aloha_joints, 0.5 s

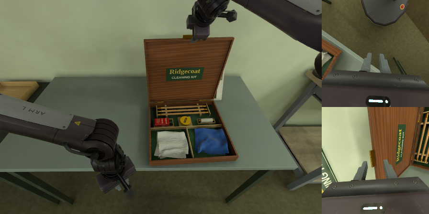R joints 112 19 -97 55 -63 -8 33, 780 -130 452, 73 5 -69, -68 -4 -73, 42. L joints 105 35 -128 130 -59 -8 -144, 318 139 102, 0 0 -100, -60 80 0, 20. Torso joints 827. Base. Head 0 46. Camera 138 0 689, 69 0 -72, 0 -100 0
[1.840, 0.609, -2.239, 2.273, -1.036, -0.145, -2.521, 0.18, 1.961, 0.331, -1.692, 0.962, -1.094, -0.142, 0.570, 0.38, 0.827, 0.000, 0.000, 0.000, 0.001, 0.798]

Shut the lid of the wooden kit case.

[1.840, 0.609, -2.239, 2.273, -1.035, -0.145, -2.521, 0.18, 1.961, 0.339, -1.691, 0.973, -1.094, -0.144, 0.571, 0.39, 0.827, 0.000, 0.000, 0.000, -0.001, 0.798]
